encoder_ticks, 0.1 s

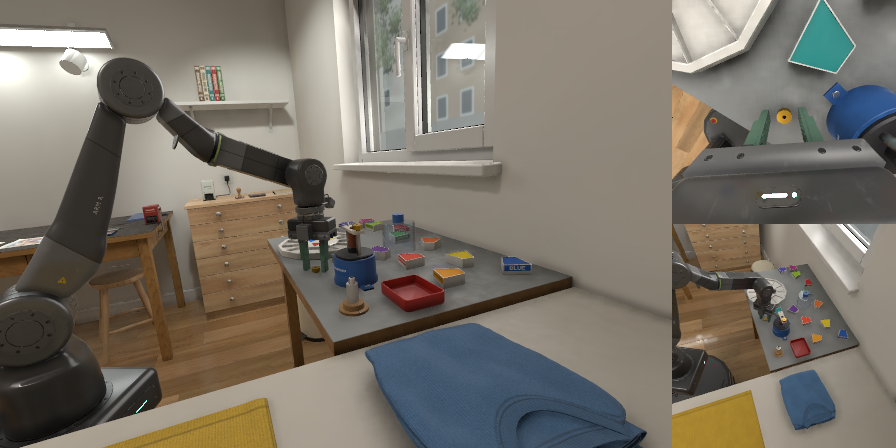R joints -40 36 76 0 68 -30, 507 294 17, 0 0 -100, 94 -34 0, 40. Torso joints 245. Camera 652 -452 280, -11 97 -21, 99 10 -8
1589,2460,2909,2048,2821,1710,40,245

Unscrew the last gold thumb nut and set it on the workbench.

1589,2445,2890,2048,2857,1733,41,245
